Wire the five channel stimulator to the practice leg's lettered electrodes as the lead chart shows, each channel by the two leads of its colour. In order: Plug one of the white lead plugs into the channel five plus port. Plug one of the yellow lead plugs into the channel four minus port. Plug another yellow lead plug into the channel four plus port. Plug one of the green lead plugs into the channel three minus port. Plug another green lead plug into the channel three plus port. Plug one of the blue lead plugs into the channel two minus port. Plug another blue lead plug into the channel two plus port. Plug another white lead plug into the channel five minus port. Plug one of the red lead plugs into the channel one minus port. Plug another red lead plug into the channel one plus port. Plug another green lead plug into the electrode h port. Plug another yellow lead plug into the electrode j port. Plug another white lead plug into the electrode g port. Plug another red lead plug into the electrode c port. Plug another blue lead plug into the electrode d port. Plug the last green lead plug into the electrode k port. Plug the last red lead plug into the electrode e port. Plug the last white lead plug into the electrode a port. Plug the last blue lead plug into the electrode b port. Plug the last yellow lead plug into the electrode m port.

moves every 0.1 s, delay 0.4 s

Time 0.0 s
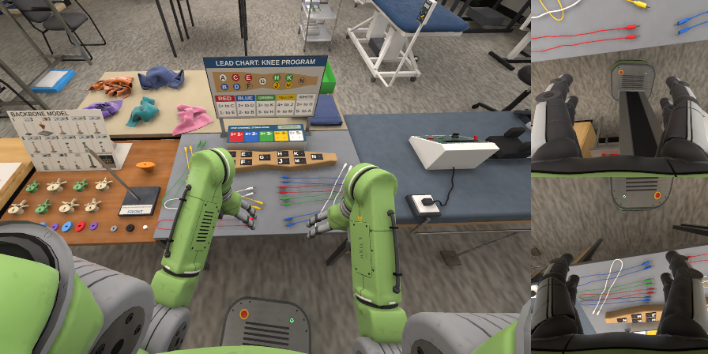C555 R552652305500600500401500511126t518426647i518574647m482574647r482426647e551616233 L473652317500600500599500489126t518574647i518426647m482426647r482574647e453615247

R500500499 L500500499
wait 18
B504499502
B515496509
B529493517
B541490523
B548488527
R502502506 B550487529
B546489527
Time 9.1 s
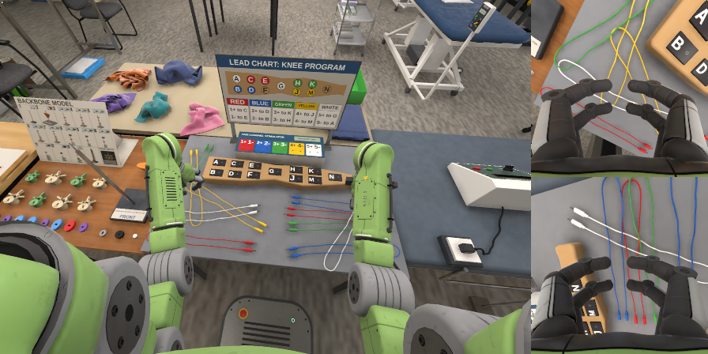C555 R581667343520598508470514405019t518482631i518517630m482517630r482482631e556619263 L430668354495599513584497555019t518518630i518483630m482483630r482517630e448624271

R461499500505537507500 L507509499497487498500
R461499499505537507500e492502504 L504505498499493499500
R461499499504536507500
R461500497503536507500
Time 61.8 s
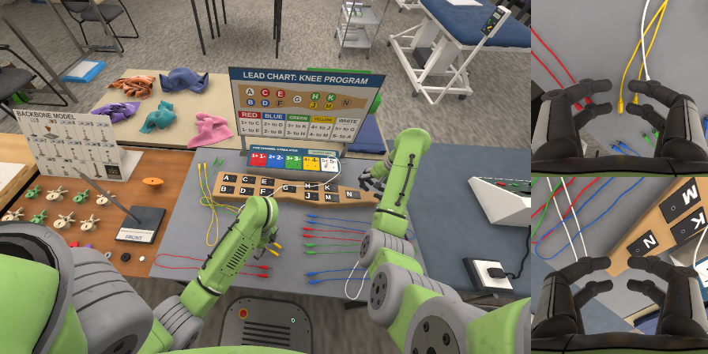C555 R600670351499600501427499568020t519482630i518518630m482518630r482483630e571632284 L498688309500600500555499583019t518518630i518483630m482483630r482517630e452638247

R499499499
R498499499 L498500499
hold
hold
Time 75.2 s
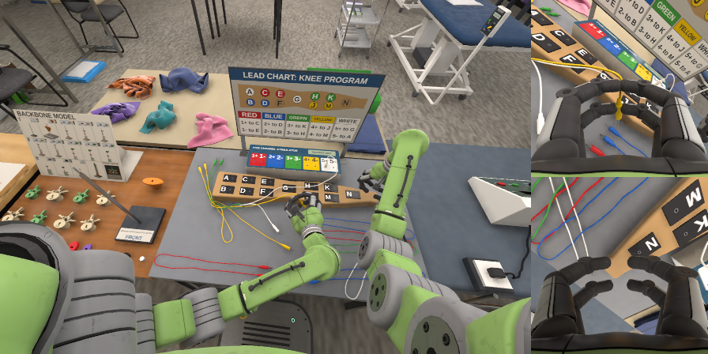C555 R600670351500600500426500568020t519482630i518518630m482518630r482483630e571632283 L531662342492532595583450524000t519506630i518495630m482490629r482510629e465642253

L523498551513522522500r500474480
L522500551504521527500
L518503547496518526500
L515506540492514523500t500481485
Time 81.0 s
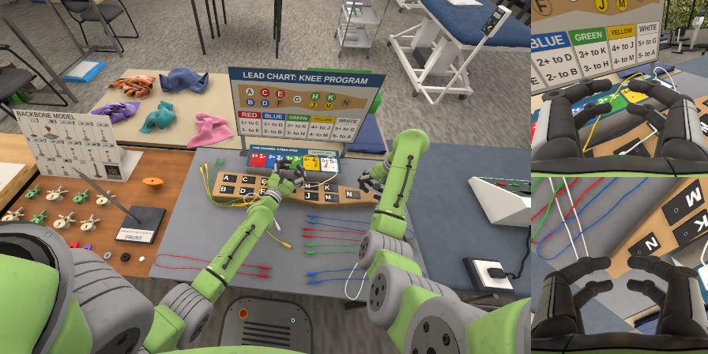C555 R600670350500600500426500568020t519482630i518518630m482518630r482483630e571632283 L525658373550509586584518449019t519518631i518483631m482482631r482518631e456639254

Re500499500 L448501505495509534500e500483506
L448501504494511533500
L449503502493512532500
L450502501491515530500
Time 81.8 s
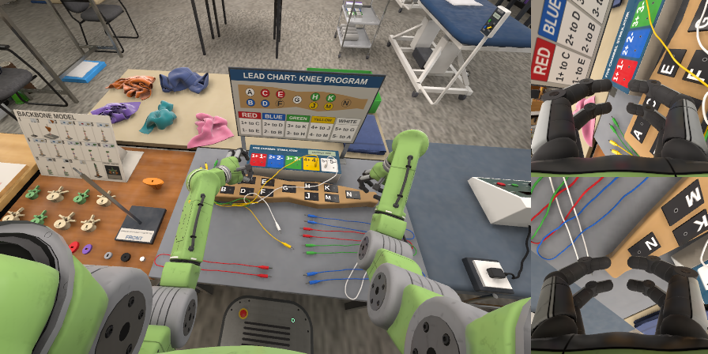C555 R600670350500600500426500568020t519482630i518518630m482518630r482483630e571632283 L480660376538559572520570432019t519518631i518483631m482482631r482518631e453623253

L455504499486524523500
L455504498486525521500
L455505497486526520500
L455506495485527518500
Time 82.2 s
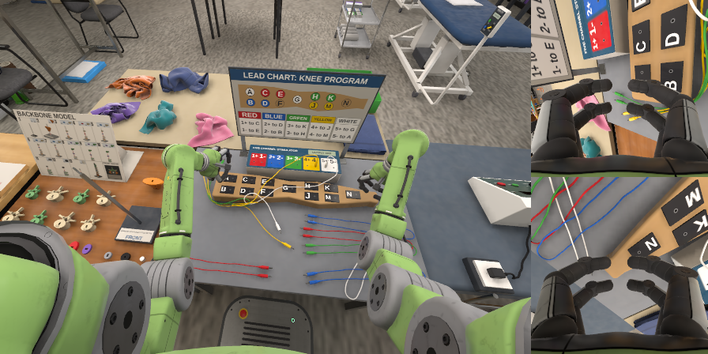C555 R600670350500600500427500568020t519482630i518518630m482518630r482483630e571632283 L459662376529581551473558423019t519518631i518483631m482482631r482518631e451618265

L456506494484526517500
L458507493486524514500
L461507491488520512500
R500499499 L469508489492512508500
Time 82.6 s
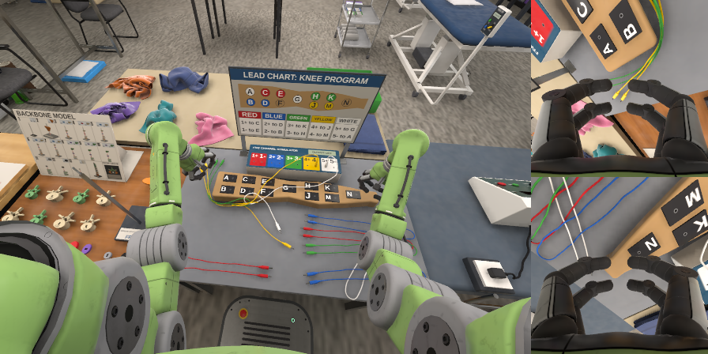C555 R600670350500600500426500568020t519482630i518518630m482518630r482483630e571632283 L440665373516596525432529432019t519518631i518483631m482482631r482518631e447613281

L478507489496505504500
L489504492498501502500
hold
hold
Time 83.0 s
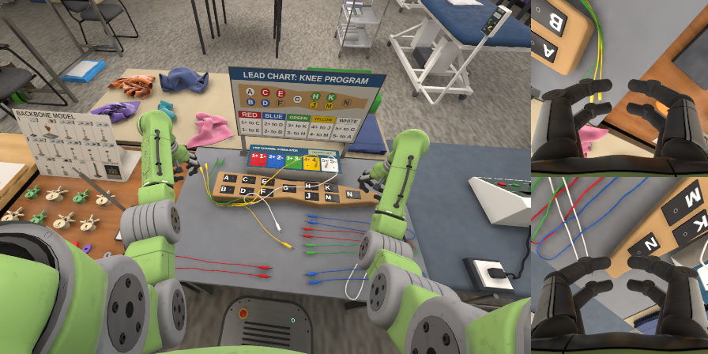C555 R600670350500600500426500568020t519482630i518518630m482518630r482483630e571632283 L422668369502600502411503455019t519518631i518483631m482482631r482518631e441609292

L501500500
hold
hold
hold
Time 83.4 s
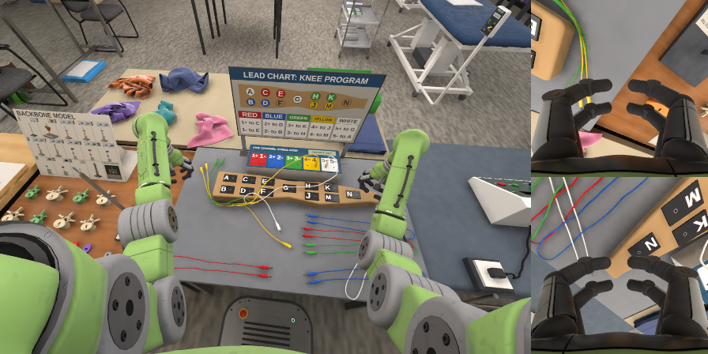C555 R600670350500600500427500568020t519482630i518518630m482518630r482483630e571632283 L418670367500600500410500457019t519518631i518483631m482482631r482518631e440609293

L501499499
hold
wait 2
B503498500
B513493500
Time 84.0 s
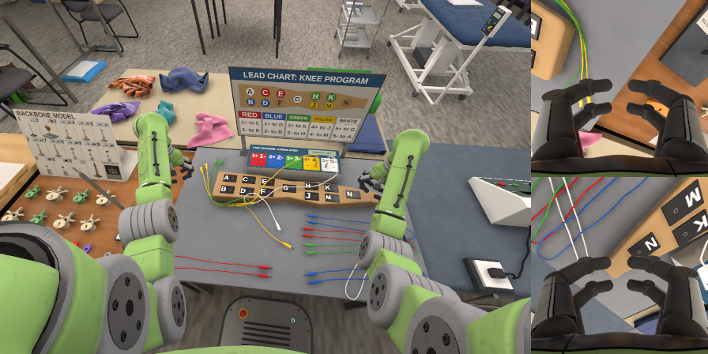C555 R600670350500600500426500568020t519482630i518518630m482518630r482483630e571632283 L418670367500600500410500457019t519518631i518483631m482482631r482518631e440609293

B526486500
B535480500
B539478500
B538479500
B529484500
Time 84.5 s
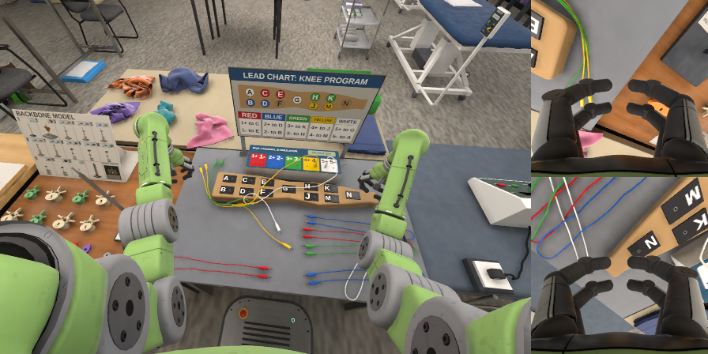C555 R600669351500600500427500568020t519482630i518518630m482518630r482483630e572632285 L419670368500600500410500457019t519518631i518483631m482482631r482518631e441609295

B516491500
hold
hold
hold
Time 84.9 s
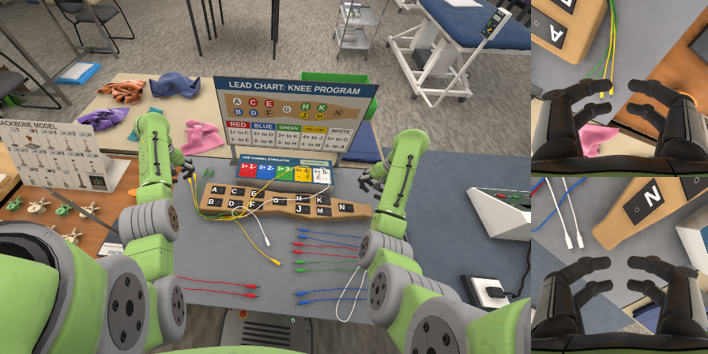C555 R600670350500600500427500568020t519482630i518518630m482518630r482483630e570632282 L418671367500600499410499457019t519518631i518483631m482482631r482518631e439609292

hold
hold
hold
hold
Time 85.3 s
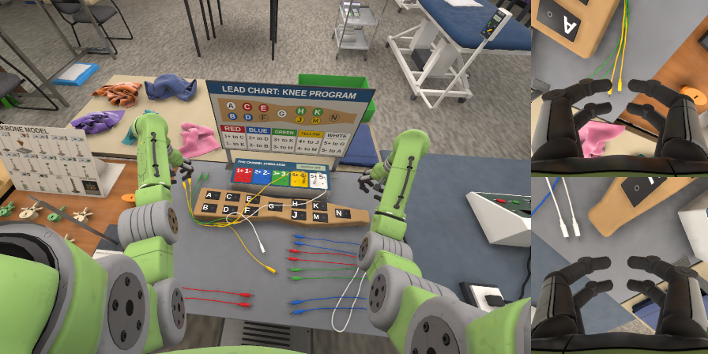C555 R600669350500600500426500568020t519482630i518518630m482518630r482483630e571632282 L418670366500600500410500457019t519518631i518483631m482482631r482518631e440609292

hold
hold
hold
L499511500
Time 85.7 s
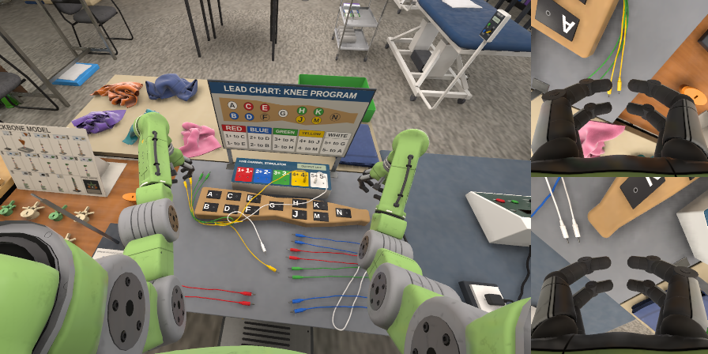C555 R600670350500600500427500568020t519482630i518518630m482518630r482483630e571632283 L418670367500600499410499457019t519518631i518483631m482482631r482518631e440609293

L498522501
L496527501
L496525500501501500500
L496525499
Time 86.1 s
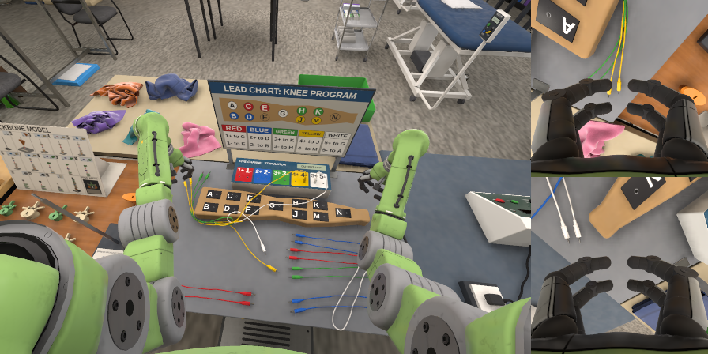C555 R600670350500600500427500568020t519482630i518518630m482518630r482483630e571632283 L418670367500600500410500457019t519518631i518483631m482482631r482518631e440609293

L496526499
L496526501
L497525501
L498521500
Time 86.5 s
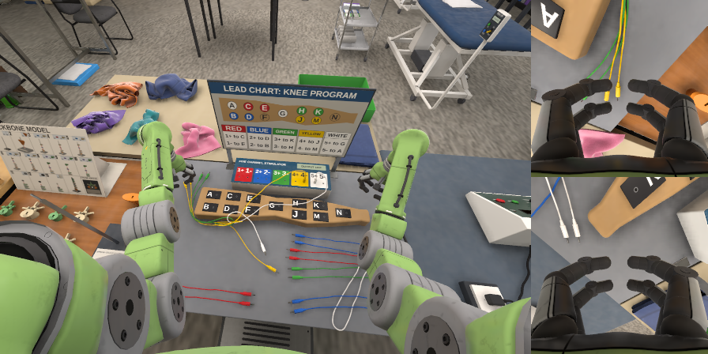C555 R600670350500600500426500568020t519482630i518518630m482518630r482483630e571632283 L417680367500600499410500457019t519518631i518483631m482482631r482518631e439613294

L500516499
L500510499
L501506499
L503503500
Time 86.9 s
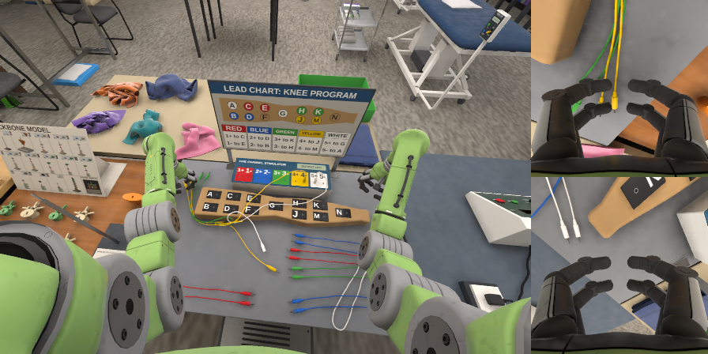C555 R600670350500600500426500568020t519482630i518518630m482518630r482483630e571632283 L415692368500600499409500458019t519518631i518483631m482482631r482518631e438617296

L504501502
L502501506m500500501
L500501509i500499500
L500501505
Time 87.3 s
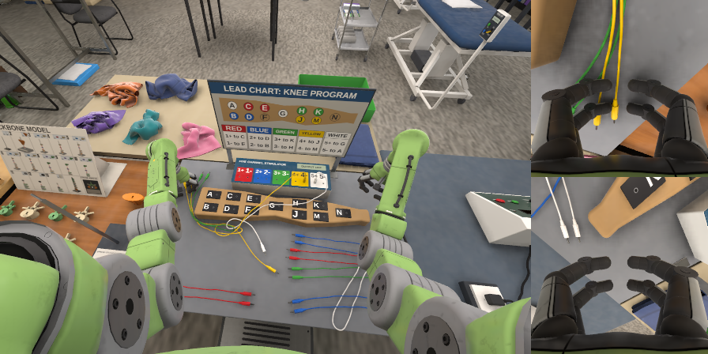C555 R600670350500600500426500568020t519482630i518518630m482518630r482483630e571632283 L415697368500600500409500458019t519518631i518483631m482482630r482518631e438618296

L501501497
L501502494m500498502
L500503494
L500502496
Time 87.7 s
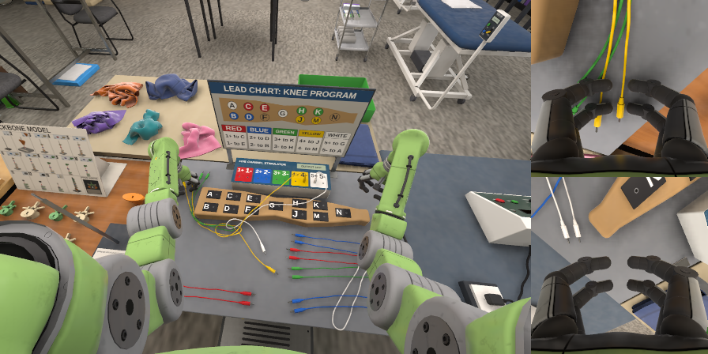C555 R600670350500600500427500568020t519482630i518518630m482518630r482483630e571632283 L416697371500600500409500458019t519518631i518483631m482484630r482518631e438617299

Lm500498501
hold
Lr500499500
Lm500498501
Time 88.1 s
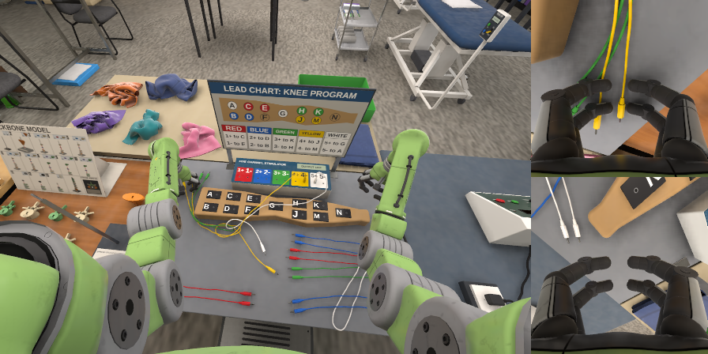C555 R600670350500600500426500568020t519482630i518518630m482518630r482483630e571632283 L416698370500600500409500457019t519517631i518482631m482483631r482518631e438618298

hold
hold
L499502497t500495500i500505500m500505500r500495500
hold
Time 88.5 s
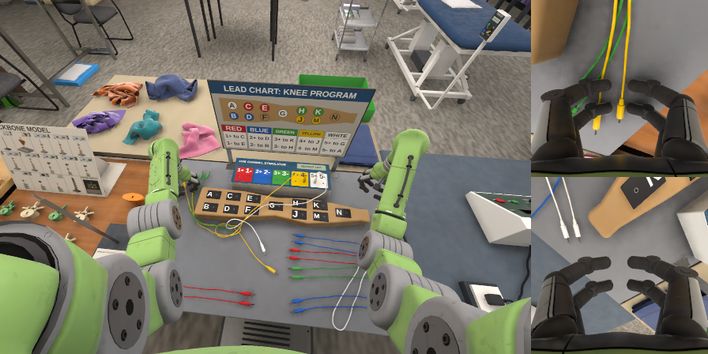C555 R600670350500600500426500568020t519482630i518518630m482518630r482483630e571632283 L416698370500600500410500457019t519517631i518482631m482483631r482518631e438618298

Li500505500m500505500r500495500
Lt500497500i500505500m500505500r500495500
Lt500497500i500505500m500505500r500495500
Lt500497500i500505500m500499500r500501500
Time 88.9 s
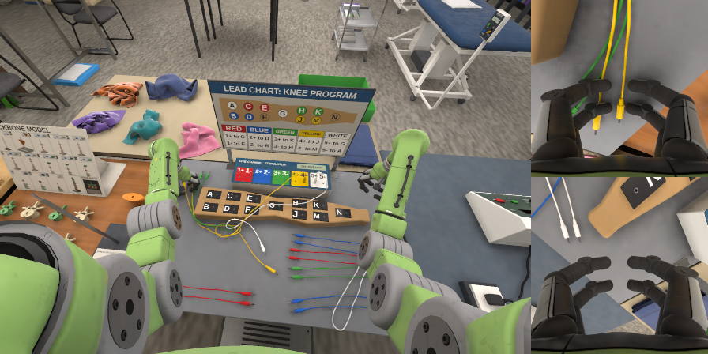C555 R600670350500600500426500568020t519482630i518518630m482518630r482483630e571632283 L416698370500600500410500457018t519516631i518483631m482483631r482516631e438618298

Lt500497500i500505500m500499500r500501500
Lt500496500i500505500
Lt500496500i500505500
L499502498t500496500i500505500
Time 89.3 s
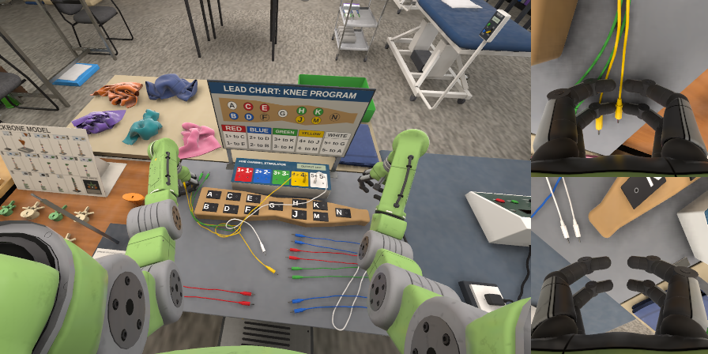C555 R600670350500600500426500568020t519482630i518518630m482518630r482483630e571632283 L415698370500600500409500457007t519511630i518488631m482488631r482512631e438618298

Lt500496500i500505500
Lt500500499i500501499m500501499r500499499
Lt500493494i500513492m500512493r500488493
Lt500486489i500522483m500522485r500478485
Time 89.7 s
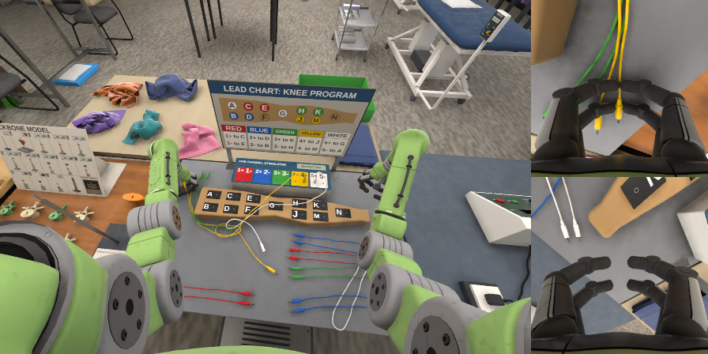C555 R600670350500600500426500568020t519482630i518518630m482518630r482483630e571632283 L415698370500600500409500457000t519507631i518492631m482488631r482512631e438618298

Lt500481485i500528476m500527479r500473479
Li500527477m500526480r500474480
Li500527478m500526481r500474481
hold
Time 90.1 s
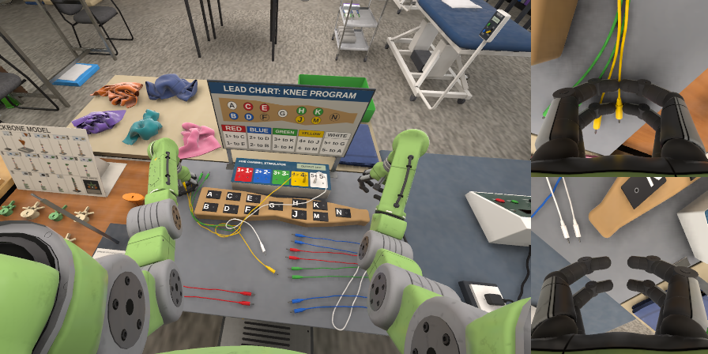C555 R600670350500600500426500568020t519482630i518518630m482518630r482483630e571632283 L415698370500600500409500457000t519506630i518492630m482489630r482511630e438618298

hold
hold
hold
hold
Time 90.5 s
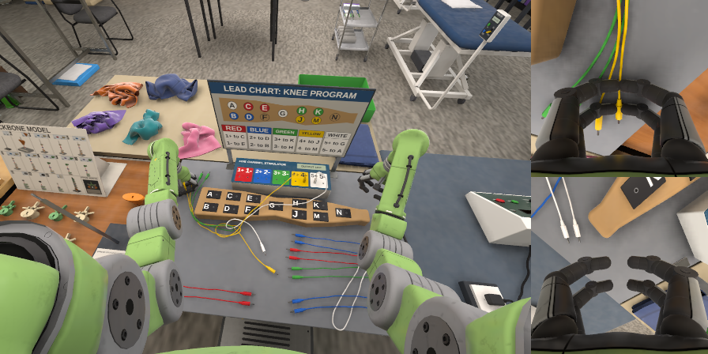C555 R600670350500600500426500568020t519482630i518518630m482518630r482483630e571632283 L415698370500600500409500458000t519505630i518493630m482490629r482510629e438618298

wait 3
L500498498
L500493498
L500484499
L501475499
L507469499
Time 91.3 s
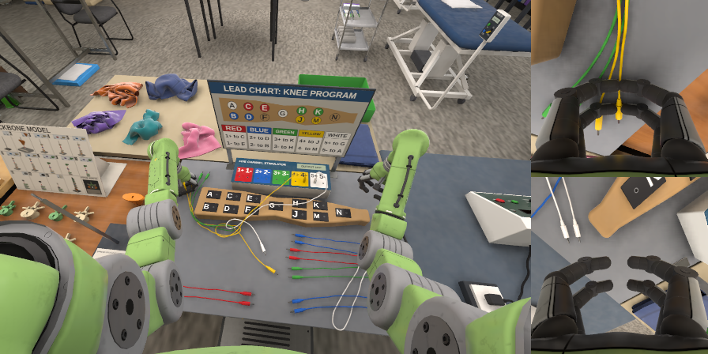C555 R600670350500600500426500568020t519482630i518518630m482518630r482483630e571632283 L415698370500600500409500458000t519505630i518493630m482490629r482510629e438618298

L515467498
L527465499499497496500
L539466500498493491500
L548470500496488484500
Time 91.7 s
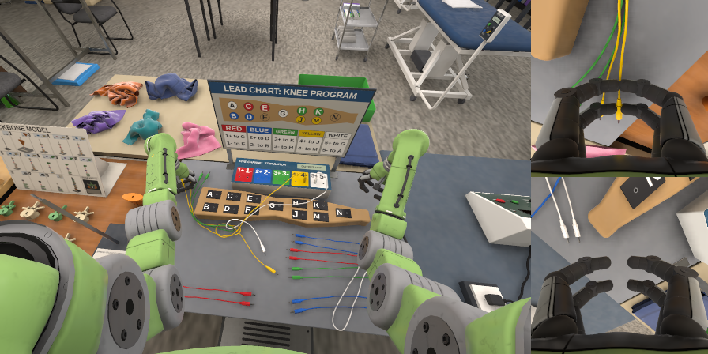C555 R600670350500600500426500568020t519482630i518518630m482518630r482483630e571632283 L416690369500600500409500457000t519505630i518494630m482490629r482510629e438616296

L552473500495484479500
L554476500495480475500e501489503
L555479499495479473500e501496498
L554483498495478472500e502503494
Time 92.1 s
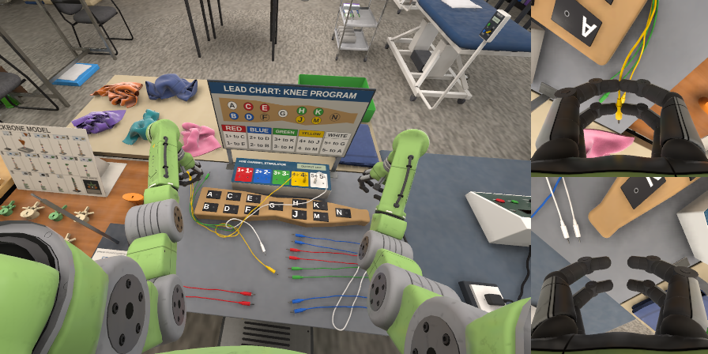C555 R600670350500600500426500568020t519482630i518518630m482518630r482483630e571632283 L429676369508600500413507451000t519505630i518494630m482490629r482510629e442611294

L554484499494478472500i500527477e503507490
L553487499494478472500r500474480
L553488499495478472500
L552490498495478472500
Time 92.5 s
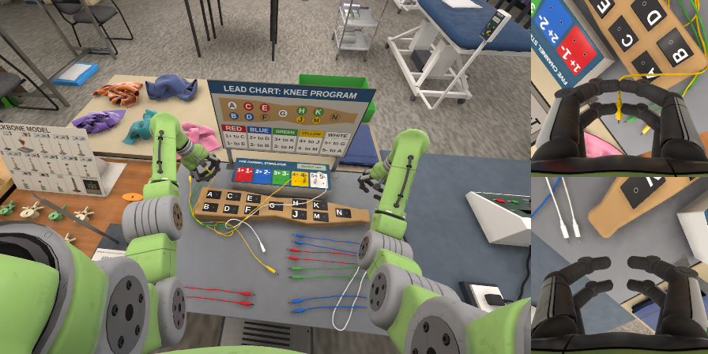C555 R600670350500600500427500568020t519482630i518518630m482518630r482483630e571632283 L453667369541591500436529429000t519505630i518494630m482490629r482510629e443607294

L553490499496478472500i500527477
L552494498496478472500
L552495497495478472500
L551496497495477472500
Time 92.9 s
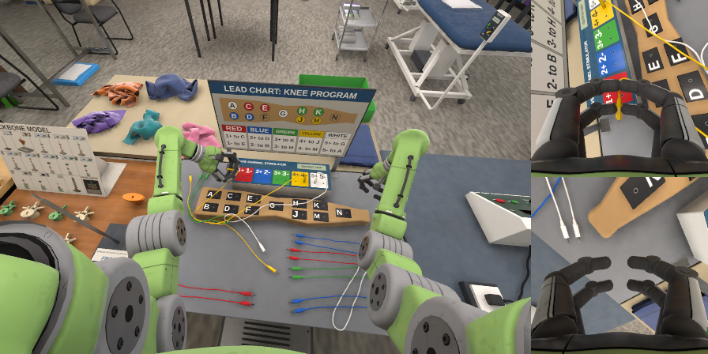C555 R600670350500600500426500568020t519482630i518518630m482518630r482483630e572632283 L476662369571569512476540412000t519505630i518494630m482490629r482510629e446610287

L551497497496477472500
L552499497496478472500
L553502497496478473500
L550506497497480476500
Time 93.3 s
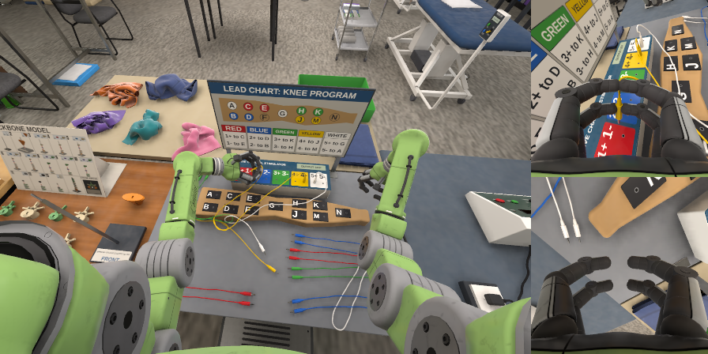C555 R600670350500600500426500568020t519482630i518518630m482518630r482483630e571632283 L498658370585540534520534408000t519505630i518494630m482490629r482510629e450617275

L545510496497483480500
L533514497497489487500
L521516498499494494500
L509511499
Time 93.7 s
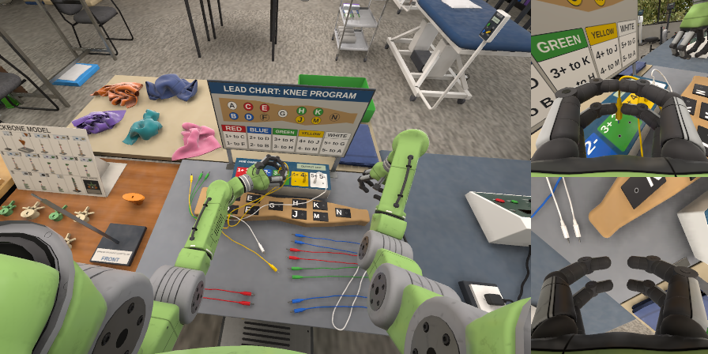C555 R600670351500600500427500568020t519482630i518518630m482518630r482483630e571632283 L520657370580511559557513419000t519505630i518494631m482490629r482510629e455624263

hold
L500500498500500500500
hold
L500499499
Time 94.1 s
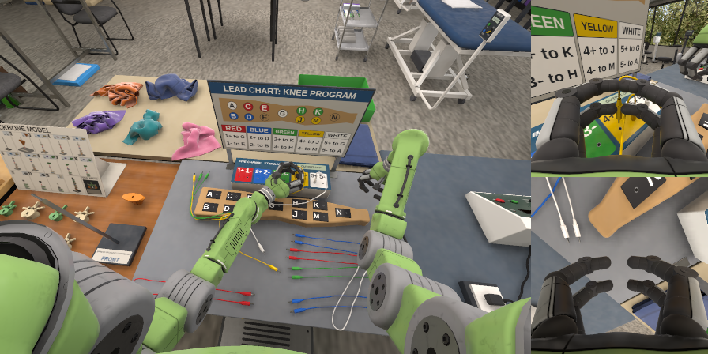C555 R600670350500600500426500568020t519482630i518518630m482518630r482483630e571632283 L533662370572500569569500428000t519505630i518494631m482490629r482510629e458633260

hold
hold
hold
hold
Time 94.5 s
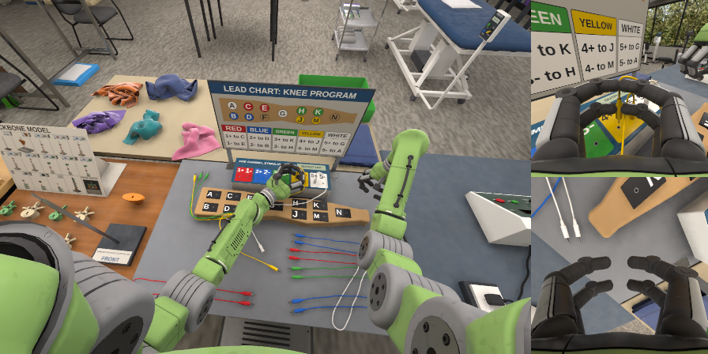C555 R600670350500600500426500568020t519482630i518518630m482518630r482483630e571632283 L533663370572500569569500428000t519505630i518494631m482490629r482510629e459634261

L499502499
L499505500
L499507500
L499508499
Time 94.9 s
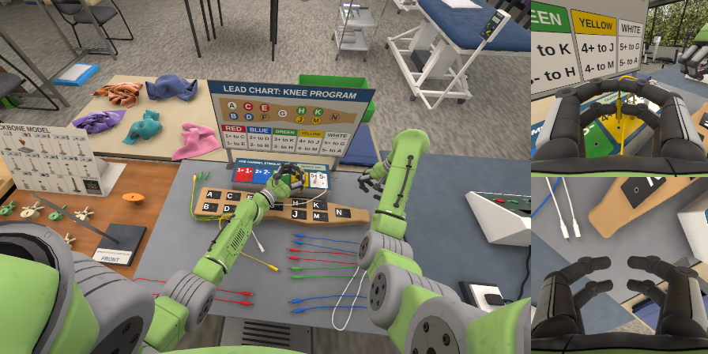C555 R600670350500600500426500568020t519482630i518518630m482518630r482483630e571632283 L533663370572500569569500428000t519505630i518494631m482490629r482510629e459634261

L499508499
L499507499
L499509498m500526480
L498511498
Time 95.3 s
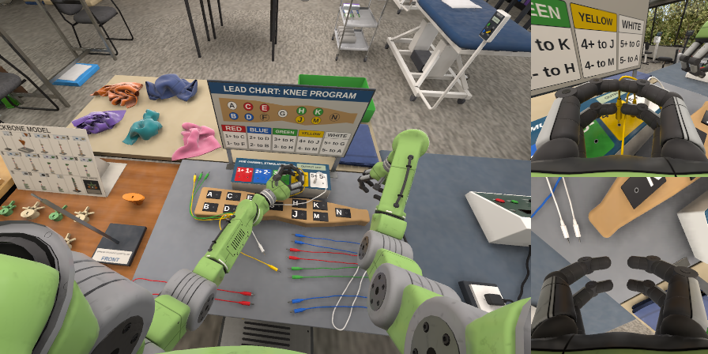C555 R600670350500600500426500568020t519482630i518518630m482518630r482483630e571632283 L533665370572500569569500428000t519505630i518494631m482490629r482510629e459635261

L498511498
L498513497
L498514497
L497514497
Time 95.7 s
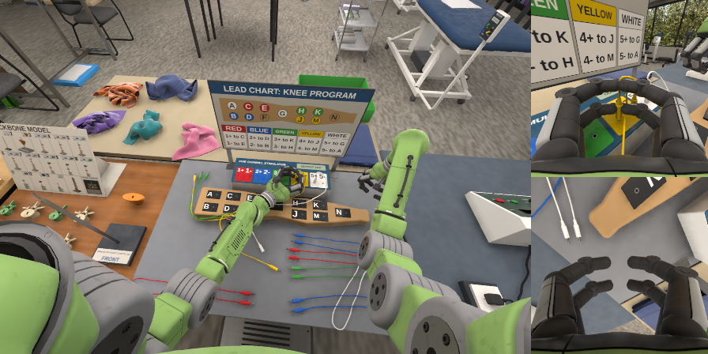C555 R600670351500600500426500568020t519482630i518518630m482518630r482483630e571632284 L533668370572500569569500428000t519505630i518494631m482490629r482510629e459636262

L497511497
L498510497
L498506498
L499501500
